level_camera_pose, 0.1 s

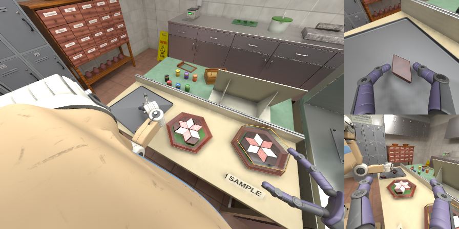R 294 331 74, -59 7 81, 81 2 59, 126, tips 0 -74 146, 0 74 147. L -182 603 551, -32 64 70, 91 0 42, 50, tips 0 34 146, 0 -33 146. Base. Head 44 52. Camera 631, 0 79 61, 100 0 0
R574583269441507581581502559126t500500500i500500500 L455651388468564570591500542050t500500500i500500500 B500500500 E500500

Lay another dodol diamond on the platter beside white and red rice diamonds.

L455651388468564570591500542047t500498500i500503500
